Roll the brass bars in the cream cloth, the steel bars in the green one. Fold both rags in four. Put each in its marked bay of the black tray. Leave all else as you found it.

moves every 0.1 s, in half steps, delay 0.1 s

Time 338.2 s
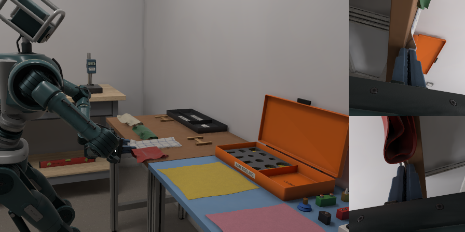C513 R459627638578514561489599492003e442590540 L448627661598514514514401502002e376578713

R494490497497498504500 L485488495499500504500
R494490497497500504500 L487486494497500504500e501490504
R492488497497500506500 L489486494497500506500
R492486497497500508500 L487484494497500508500
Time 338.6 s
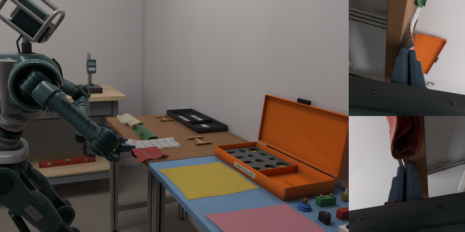C513 R457625637578517561487599490003e443589539 L445625660598517514516401503002e376577715

R492482497496500512500 L487482496496500512500
R492480497496500513500 L488480496494500513500
R490480496493500515500 L489478494493500515500
R488480496493500515500 L489478494493500515500
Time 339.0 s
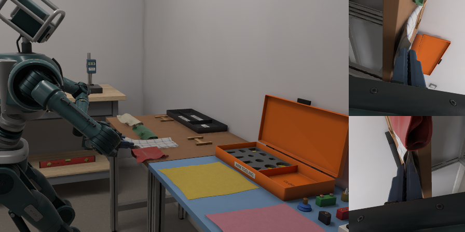C513 R455621636575526560477596486003e445585537 L442620659596526513526404507002e375573718

R490478496493500515500 L488478496493500515500
R490478496493500517500e514478500 L488476496493500517500
R488478496491500519500 L488476496493500519500e504466511
R488478496491500521500 L490476496491500521500
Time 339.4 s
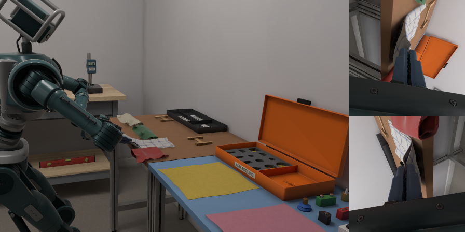C513 R453617635572537559467593482003e446582537 L439616658592537511536407511002e374569720

R489476494490500523500 L490474496490500523500
R489474494490500523500 L488472496490500523500
R488476496490500523500 L488472496490498523500
R488476496490500523500 L491474494490500523500
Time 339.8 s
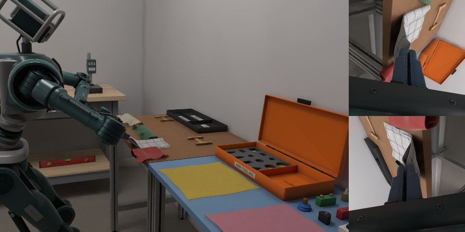C513 R450611634563555555450583474003e450576537 L437609657584554508552417519002e374559723

R488476496490500523500 L492474497490500523500
R490476496490500523500 L492474497492500523500
R492478497491500521500 L492476497492500523500
R494478497491500521500 L494478499490500523500
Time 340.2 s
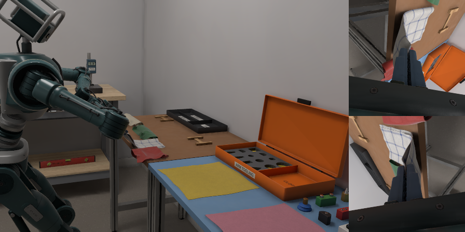C513 R448605633553569550437571469003e453570538 L435603656573568503566429524002e374551724

R494478499490500523500 L496476499490500523500
R494478499490500523500 L496476499490500523500
R494480497491500521500 L496478497491500521500e500464502
R494480497493500519500 L496478497493500519500
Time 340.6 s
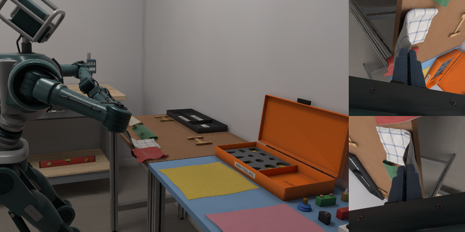C513 R447600633540580545426557464003e455565539 L434598655560580498577443529002e373543725

R496488499496500513500 L496486497494500513500
hold
R500500500
hold
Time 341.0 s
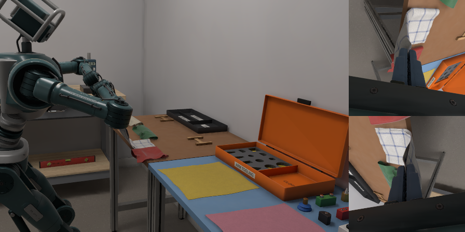C513 R446598633534584543422550462003e455564540 L433595655554584495581450531002e373541725

hold
hold
R510502504497500508500 L511502506499500508500
R519502507493502515500 L521502509495500515500
R523502510491500517500 L525500510493500519500
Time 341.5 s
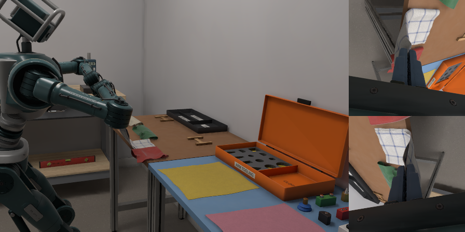C513 R447598633531586541420547462003e455563540 L435596656551586494583453531002e374540725

R521502509493500517500 L522500512491500517500
R523500510493500517500 L524500512491500517500
R523502510493500517500 L525502510493500517500
R523504510493502517500 L525504510493500517500
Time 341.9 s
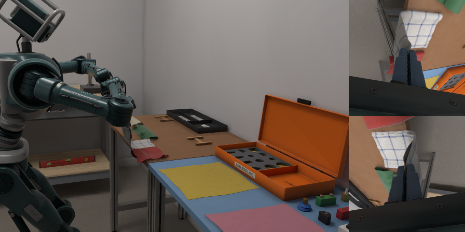C513 R452599635519591536415533460003e456562543 L440596658539591489588467534002e375540724

R521506509493502517500 L523504510493500517500
R521508509493500515500 L522506512493500515500
R521510509493500515500 L523508510493500515500
R521510509493500515500 L523512510493500515500
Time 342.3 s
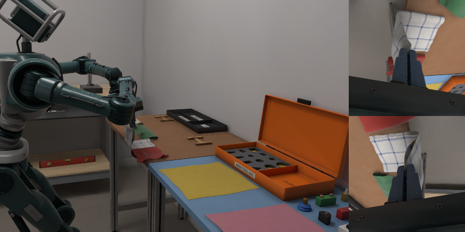C513 R456600637509595531412522459003e456562545 L445597660529595484591478535002e378540723

R521512509493500515500 L521512509495500515500
R521512509494500513500 L520512511495500515500
R521514507494500513500 L521512509494500513500
R519514507494500513500 L521516509494498513500
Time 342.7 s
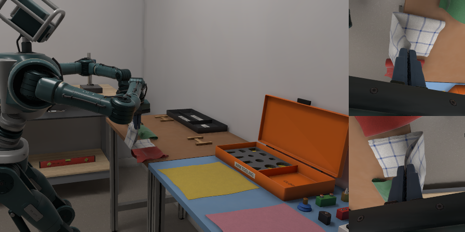C513 R461603639496597526410508458003e457562551 L450600663516597479593492535002e383543719

R519516509496500513500 L521516509496500513500
R519518509496500512500 L519518509496500512500
R517520507494500511500 L517520507494500511500
R515520507494500511500 L517520509494500511500
